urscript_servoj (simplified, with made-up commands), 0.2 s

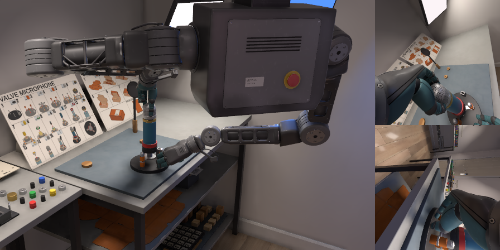R joints 16 16 -70 94 36 -25 -81, 356 168 38, 67 40 -62, -50 87 2, 4, tips 14 33 125, 16 60 126, 6 44 74, -10 40 66. L joints 73 68 -94 139 35 -73 79, 417 202 234, -1 1 -100, -100 2 1, 42, tips 15 -17 124, 24 -74 125, 6 -75 125, -10 -40 59. Torso joints 502. Base. Camera -975 498 738, 89 -28 -37, -29 -96 3
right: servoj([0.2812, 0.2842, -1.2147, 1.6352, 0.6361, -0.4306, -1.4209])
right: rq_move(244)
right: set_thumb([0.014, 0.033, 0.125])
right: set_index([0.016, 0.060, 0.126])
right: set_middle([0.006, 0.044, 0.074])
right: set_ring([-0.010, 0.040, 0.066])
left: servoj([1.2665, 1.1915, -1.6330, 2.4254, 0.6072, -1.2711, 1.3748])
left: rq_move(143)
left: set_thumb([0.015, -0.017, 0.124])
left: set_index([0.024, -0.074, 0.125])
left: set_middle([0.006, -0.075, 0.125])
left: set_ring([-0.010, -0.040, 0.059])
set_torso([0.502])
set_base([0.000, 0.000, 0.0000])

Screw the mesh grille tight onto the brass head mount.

right: servoj([0.2852, 0.2838, -1.2238, 1.6071, 0.6460, -0.4323, -1.4248])
right: rq_move(239)
right: set_thumb([0.020, 0.031, 0.126])
right: set_index([0.017, 0.058, 0.125])
left: servoj([1.3558, 1.3055, -1.7121, 2.3808, 0.8074, -0.9034, 0.8534])
left: rq_move(182)
left: set_thumb([0.016, -0.034, 0.122])
left: set_index([0.023, -0.065, 0.124])
left: set_middle([0.006, -0.067, 0.123])
left: set_ring([-0.010, -0.041, 0.057])
